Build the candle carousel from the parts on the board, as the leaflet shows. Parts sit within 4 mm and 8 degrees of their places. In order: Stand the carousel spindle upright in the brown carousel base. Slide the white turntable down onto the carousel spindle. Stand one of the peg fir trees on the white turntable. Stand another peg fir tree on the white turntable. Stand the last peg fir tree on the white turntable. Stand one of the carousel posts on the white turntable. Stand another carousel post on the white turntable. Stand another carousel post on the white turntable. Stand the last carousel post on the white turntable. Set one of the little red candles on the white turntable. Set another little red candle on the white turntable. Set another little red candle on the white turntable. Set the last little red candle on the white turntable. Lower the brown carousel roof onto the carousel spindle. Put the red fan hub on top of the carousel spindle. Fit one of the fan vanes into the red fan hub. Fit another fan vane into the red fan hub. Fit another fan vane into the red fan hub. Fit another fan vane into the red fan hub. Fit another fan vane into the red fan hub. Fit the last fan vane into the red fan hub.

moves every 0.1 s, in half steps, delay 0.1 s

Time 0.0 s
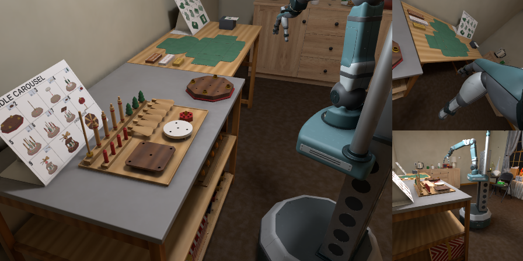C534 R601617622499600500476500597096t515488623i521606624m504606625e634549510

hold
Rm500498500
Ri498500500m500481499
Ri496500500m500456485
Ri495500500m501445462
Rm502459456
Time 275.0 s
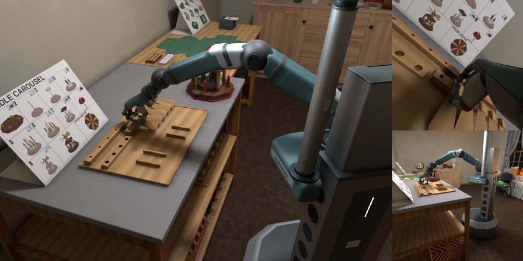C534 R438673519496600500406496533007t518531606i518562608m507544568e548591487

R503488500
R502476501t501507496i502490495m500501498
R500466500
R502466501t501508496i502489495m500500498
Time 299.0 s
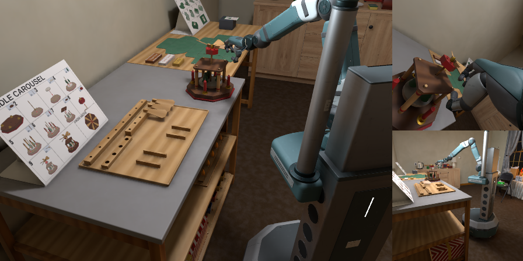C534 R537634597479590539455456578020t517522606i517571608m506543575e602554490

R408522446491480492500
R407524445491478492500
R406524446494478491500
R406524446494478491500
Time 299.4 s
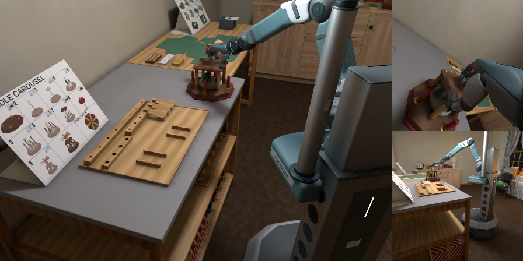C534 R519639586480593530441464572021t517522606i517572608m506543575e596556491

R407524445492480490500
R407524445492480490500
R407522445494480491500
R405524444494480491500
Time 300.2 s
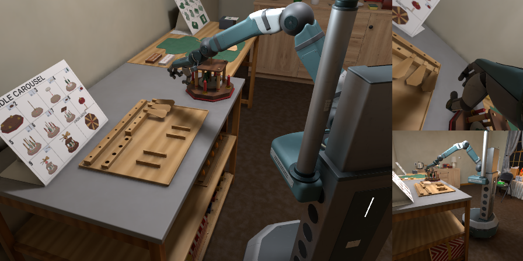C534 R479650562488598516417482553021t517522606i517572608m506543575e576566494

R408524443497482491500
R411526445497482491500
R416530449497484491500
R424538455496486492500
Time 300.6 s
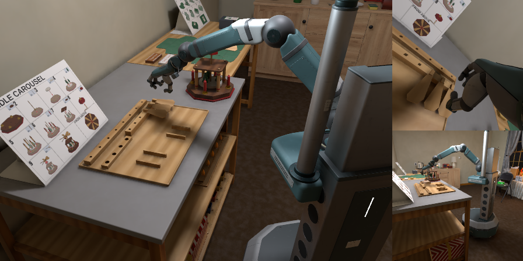C534 R460655551494599511409490541021t517522606i517572608m506543575e563576495

R437546461497488493500
R458546473
R478540487500496500500
R490522493500498500500
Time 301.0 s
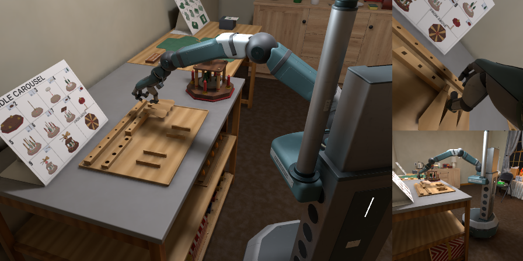C534 R447665543499600509406496534021t517522606i517572608m506543575e552589495

hold
R501500498
hold
R502502501t500505500i500495500
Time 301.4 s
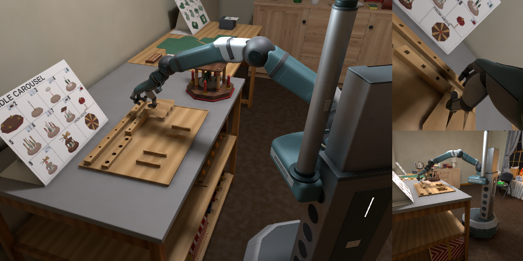C534 R445668542499600509406496533021t517522606i517572608m506543575e551591495

R502512501
R502520501i500495500
R503524500t500502500i501495500
R503522500i501495500
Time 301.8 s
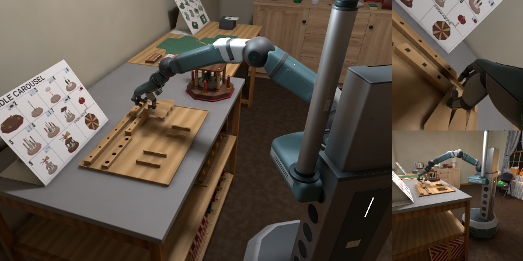C534 R446670542499600509406496533014t517526606i517567608m506543575e551592495

R500512500t501502500i501495500
Rt500503500i500495500
Rt500504500i499500500
Rt500504500i500501499
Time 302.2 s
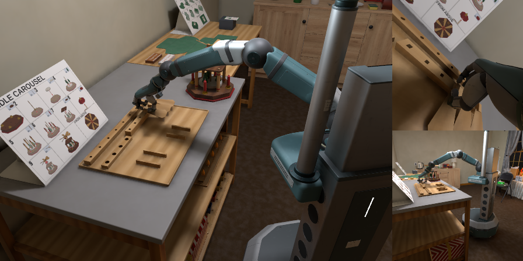C534 R446673542499600509406496533009t518529606i518562608m506543575e550593495

Rt500504500i500501499
Rt500501500i500499500
Rt501502498i501495498m500500499
Rt501505497i502491496m500500497
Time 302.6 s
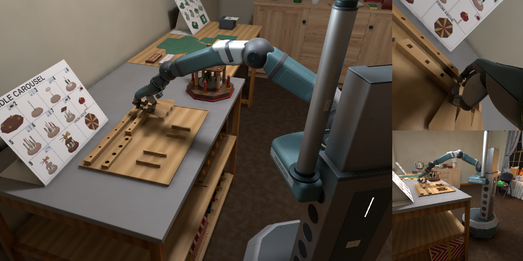C534 R446673542499600509406496533007t517532607i518564608m506543575e550593495

Rt501509495i502489494
Ri502489495m500500497
Rt501510495m500500497
Rm500500497
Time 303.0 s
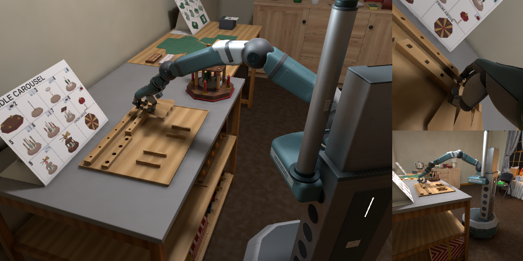C534 R446673542499600509406496533007t518531606i518563607m506543571e550593495

Rm500500497
Rm500500497
hold
R500488500m500500497
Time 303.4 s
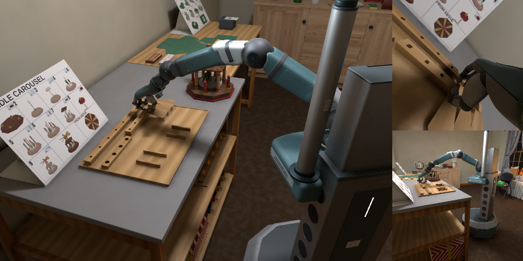C534 R446673542499600509406496533007t518531606i519563608m507543567e550593495

R500476500
R501466498
R502464501m500501498
R507454505500502500500
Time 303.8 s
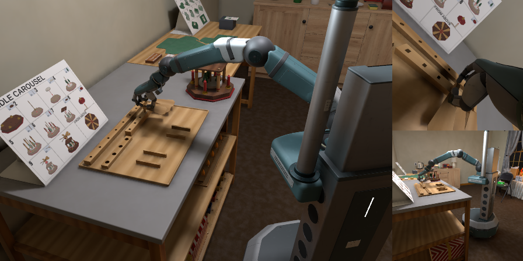C534 R446668542499600509406496533007t518531607i519562608m507543565e551591495

R514444512499504502500
R528436522499506502500
R540434533498508499500
R554438542498512499500
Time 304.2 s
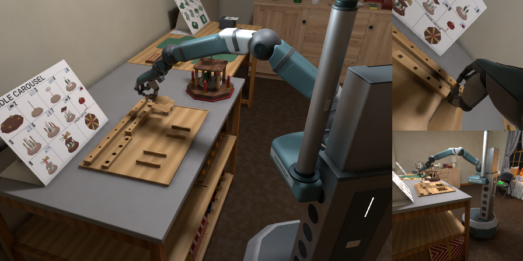C534 R450656545499600509407496536008t518531607i519562608m507544563e555585495

R562446551497514500500
R569450555496516499500
R573454560496518499500
R577458564496518499500
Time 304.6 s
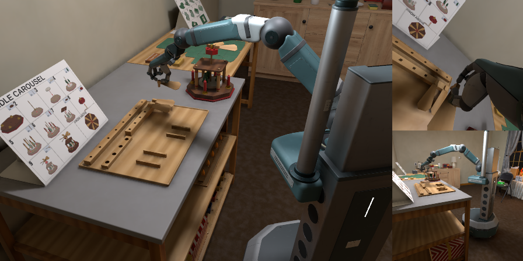C534 R464644556500600507412497547008t518531607i519562608m507544563e563577496

R581462566496520499500
R582462567496520499500
R582464567496520499500
R584462568497520500500
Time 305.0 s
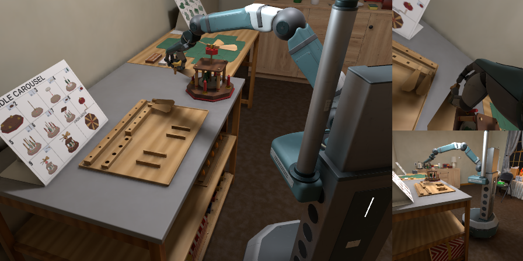C534 R478637568501600504419498558008t518531607i519562608m507544563e573570498

R583464570497520500500
R584464568496520499500
R584464568496522499500
R584462568497522500500
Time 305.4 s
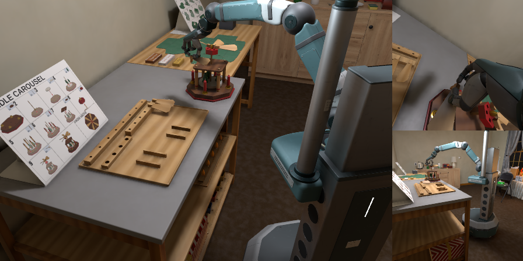C534 R498628584501600501430500572008t518531607i519562608m507544563e580567501

R584462568497522500500
R582468567497520500500
R576474563497518500500
R560490547497514500500
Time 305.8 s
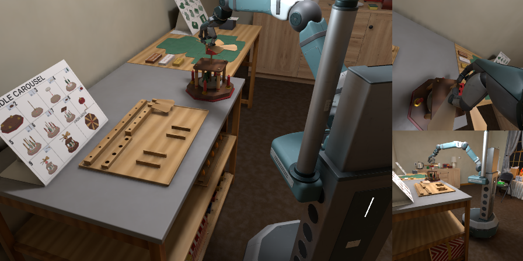C534 R515620598500600498442501582008t518531607i519562608m507544563e586566505

R542506531500510500500
R522508518
R508502506500502500500
R502500501
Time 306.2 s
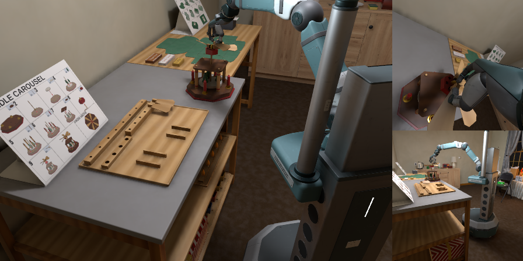C534 R522620604500600498448502585008t518531607i519562608m507544563e589567508

hold
hold
R500502500
R498506499
R498510499
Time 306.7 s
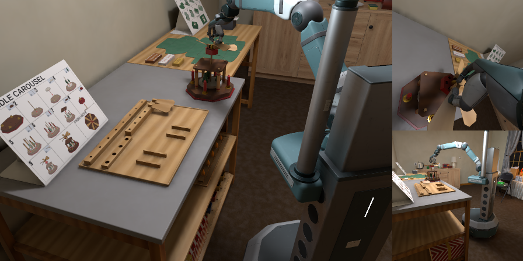C534 R522621604499600498448502585008t518531607i519562608m507544563e589567508

R500510500
R500506500
hold
hold
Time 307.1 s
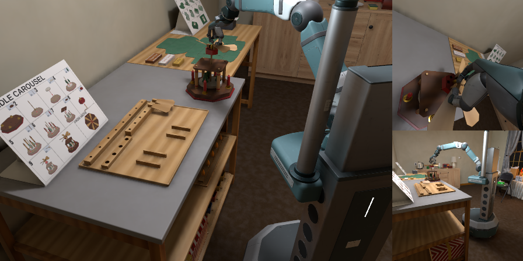C534 R522622604500600498448502585008t518531607i519562608m507544563e589567508

hold
R500504500
R500510500
hold
hold
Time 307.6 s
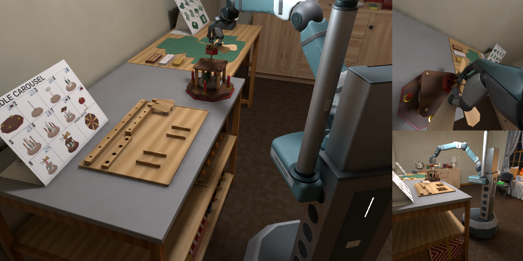C534 R522623604499600498448502585008t518531607i519562608m507544563e589567508

hold
Rt500507496i500493497m500501500
R500498500t500502499i500498499m500501500
R500496500t500498500i500501500m500499500
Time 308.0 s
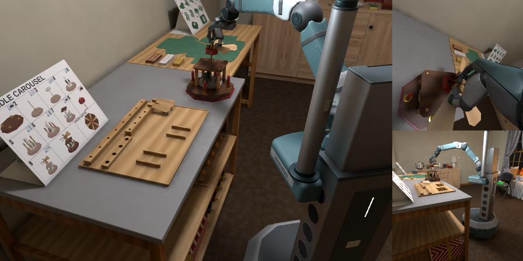C534 R522624604499600498448502585008t518531607i519562608m507544563e589567508

R500496500t500496500i501504500m500499500
R500490500t500493501i500507500m500499501
R502482497t499495500i499506500m500499506
R508486489m500499507
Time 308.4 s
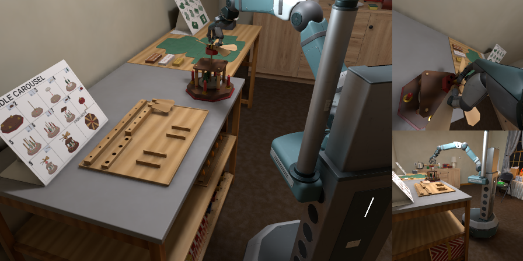C534 R522623604500600497448502585013t518527607i519566608m507544563e589567508

R515496481m500500506
R517508480m500501505
R514516483m500501504
R510524490
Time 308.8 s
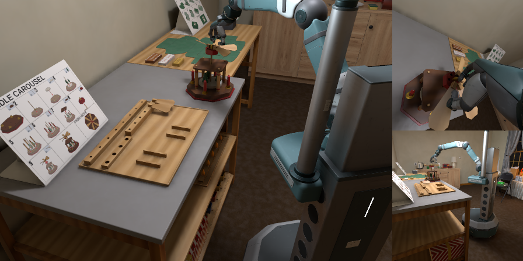C534 R525621600499600498448502585017t517524606i517570608m507543571e591564504

R502524497
R500504500
R500484500
R500482500
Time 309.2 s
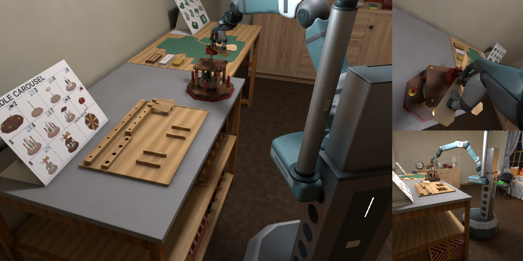C534 R526626599500600498448502585018t517524606i517570608m507544574e592563503

hold
R500500500
hold
R501498498502500501500
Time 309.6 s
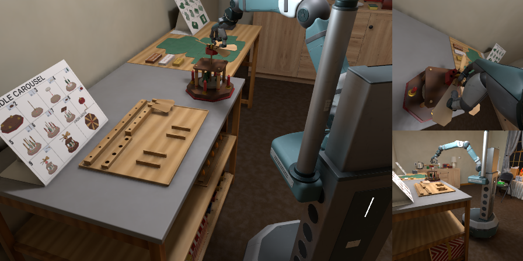C534 R526623599500600498448502585018t517524606i517570608m507544574e592563503

R501500491507498505500
R502502480514498508500
R503502471519496511500
R502504465522496513500
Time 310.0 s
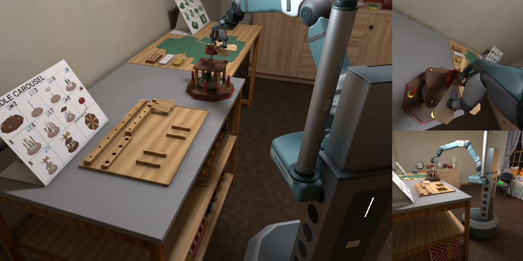C534 R526623598497600501447498585018t517524606i517570608m507544574e594560500

R502504465524496514500
R504504463526494516500
R504506463526494516500
R502508465524496514500
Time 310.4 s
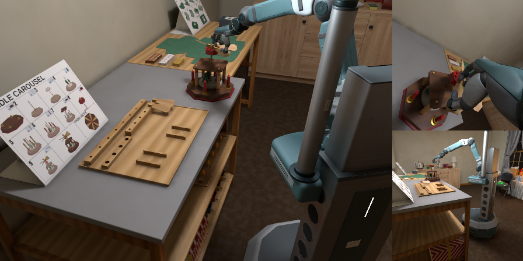C534 R526624590485597521446475580018t517524606i517570608m507544574e600554489

R501514467522496513500
R502522470521496512500
R502538480513498509500
R506552495505500503500
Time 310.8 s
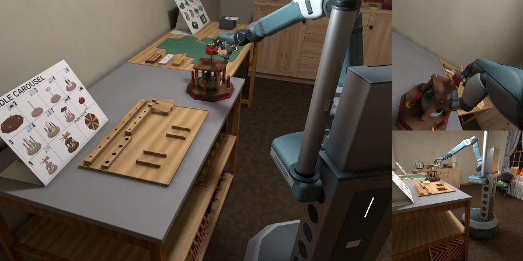C534 R526627584475590537447456572018t517524606i517570608m507544574e604552482

R521542512500504500500
R539520525500508500500
R552506534500512500500
R557502544500514500500
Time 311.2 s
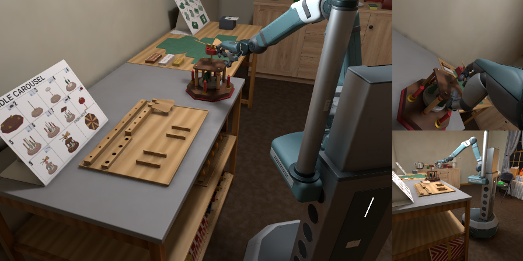C534 R531635585474588540450453573018t517524606i517570608m507544574e603553485

R552500555500514500500
R544498560500512500500
R532500556500510500500
R521500546500508500500
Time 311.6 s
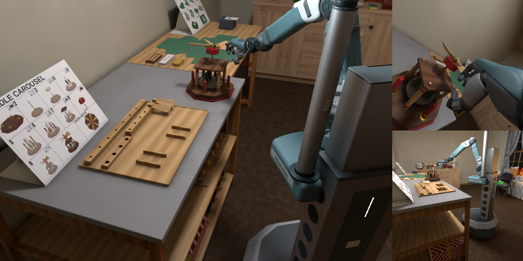C534 R541635596478588542457453577018t517524606i517570608m507544574e604554489

R511500527
R505500511
hold
hold
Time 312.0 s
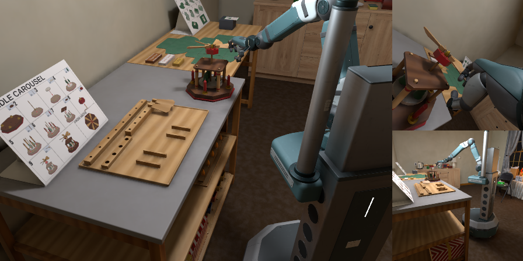C534 R544635603480588542460453579018t517524606i517570608m507544574e603555493

hold
R492482494498498499500t499498500i499502500
R476468488498494496500
R453474477496488495500
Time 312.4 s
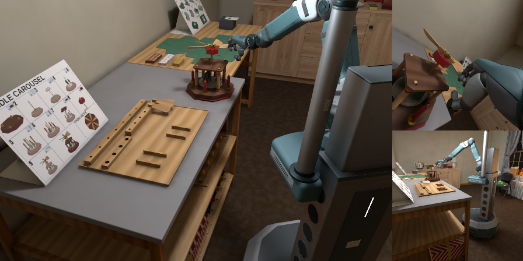C534 R543632602480589542459454579019t517523606i517571608m507544574e603555492

R431492466495484494500t500499500i500501500
R418508460494480491500
R413520454492480490500
R408526453492480490500
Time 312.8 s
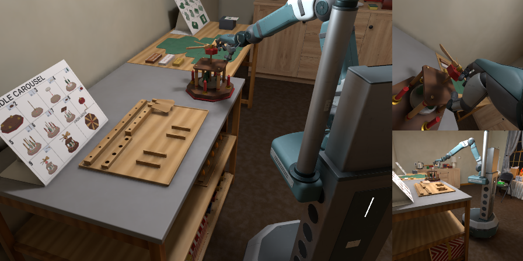C534 R528632595481591536447460574021t516522606i517572608m507544574e600555491

R407530452492478490500
R407532452492478490500
R407530452494480491500
R407530452495480489500
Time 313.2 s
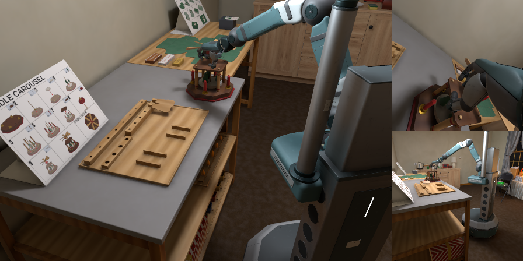C534 R509639585483595528433469567021t516522606i517572608m507544574e592558493

R407530452495480489500
R408530450495480489500
R408530450495480489500
R408530453495480489500
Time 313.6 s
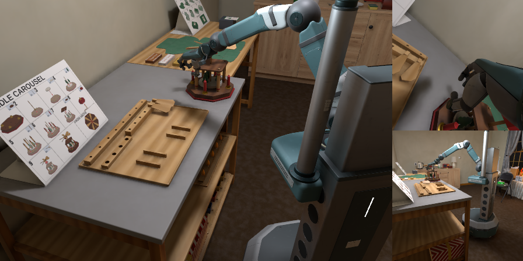C534 R489645574488597522421477556021t516522606i517572608m507544574e582563496

R408530453495482489500
R408530450495482489500
R409530452497482491500
R413534454497482491500
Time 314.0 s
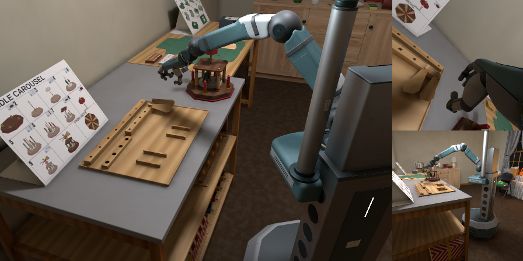C534 R470652564494598517412487545021t516522606i517572608m507544574e570572498

R419536456497484491500
R428544460499486492500
R440548468499488494500
R459546479498492496500
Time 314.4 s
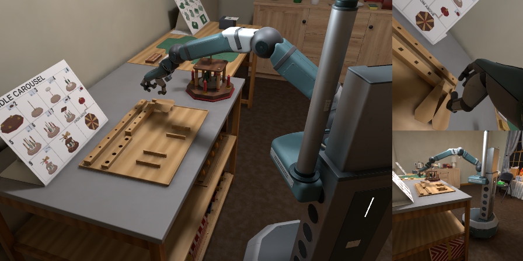C534 R453661555500599515406495535021t516522606i517572608m507544574e557585499

R478540487
R495524494
hold
R500500500
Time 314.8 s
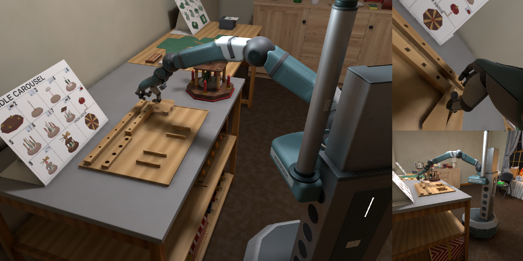C534 R449668553501599514406496533021t516522606i517572608m507544574e552593499

hold
Rt501505500i501495500
R500510500
R500520500i501495500
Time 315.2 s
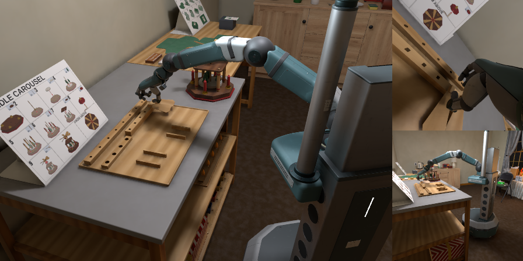C534 R449668553500599514406496533018t517524606i517569608m507544574e552593499

R500526500i500495500
R500522500t500501500i500495500
R500512500t500502500i500495500
Rt500503500i501495500
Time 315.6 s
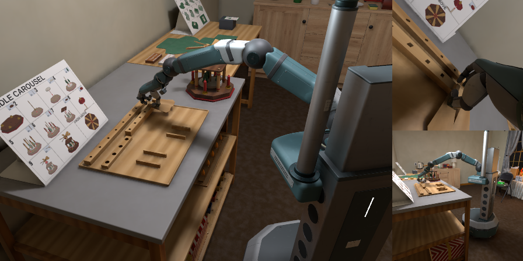C534 R449673553501599514406496533011t517527606i518563608m507544574e551594499

Rt500504500i500495500
Rt500504500i500500499
Rt500501499i500497498
Rt501505497i502493496m500500498
Rt501508496i502489495m500500497
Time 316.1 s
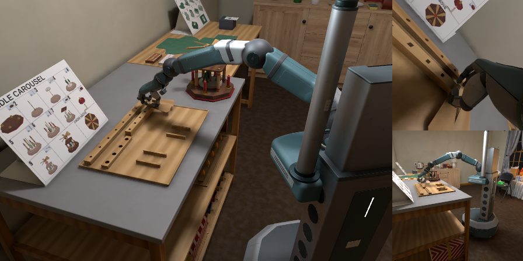C534 R449673553500599514406496533008t517530607i518562608m507544574e551595499

R502500501t501510495i502488494m500500497
Rt501510495i502487494m500500497
Rm500500497
Rm500500497
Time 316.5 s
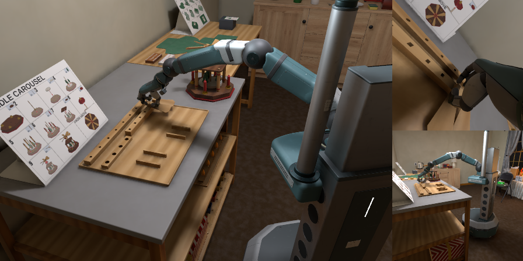C534 R449673553500599514406496533008t518530607i518562608m507544570e551595499

hold
Rm500500497
hold
R500500500
R500488500m500500497
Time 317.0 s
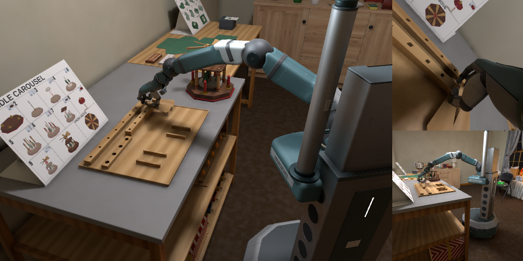C534 R449673553500599514406496533008t518530607i518562609m507544566e551595499

R502474501
R502466501
R502464501
R507454505500500500500
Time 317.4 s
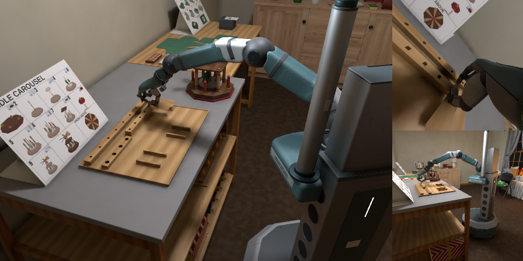C534 R449669553500599514406496533008t518530607i518561609m507544563e552593499

R515440510500502500500
R531430522498506499500
R545432534497510498500
R556436542497512498500
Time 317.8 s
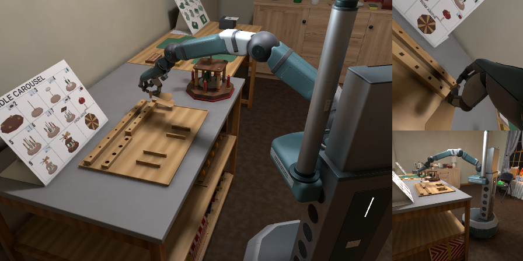C534 R453657556501599514406496535008t519530607i518561609m507544563e556587499

R567442547496514499500
R574446551496516499500
R578452557496518499500
R583456560497518498500
